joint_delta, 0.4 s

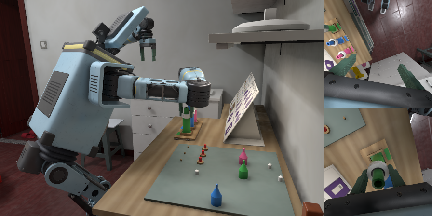R joints 111 51 -77 114 87 -98 37, 472 -241 124, 0 0 -100, -41 91 0, 51. L joints 146 24 -76 84 113 -115 68, 484 120 403, 0 0 -100, 0 100 0, 110. Torso joints 355. Base. Camera -384 -1179 476, 58 78 -24, 80 -60 -3

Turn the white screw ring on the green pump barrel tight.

R495500504500497500983490 L499500500500500500500500 B500500500
